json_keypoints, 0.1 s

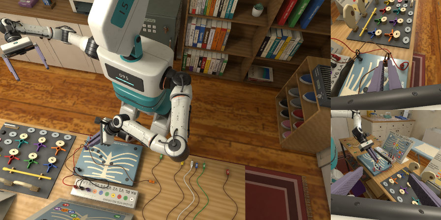R 309 -432 352, 42 79 -44, 88 -47 0, 128. L 417 -68 115, 43 -56 -71, -79 -62 0, 11. Base. Camera 639 459 1145, -48 -24 -84, -47 88 2
{"right": {"points": [259.0, -526.7, 405.0, 244.1, -396.8, 352.3, 374.8, -466.2, 352.1]}, "left": {"points": [364.9, -0.6, 199.6, 404.7, -77.1, 114.7, 429.0, -58.2, 114.6]}, "base": [0.0, 0.0, 0.000]}

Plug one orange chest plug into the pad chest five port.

{"right": {"points": [258.8, -526.4, 405.5, 243.9, -396.5, 352.8, 374.6, -465.9, 352.6]}, "left": {"points": [365.3, -4.0, 181.5, 409.9, -77.2, 96.9, 425.7, -64.8, 96.9]}, "base": [0.1, -0.1, 0.000]}
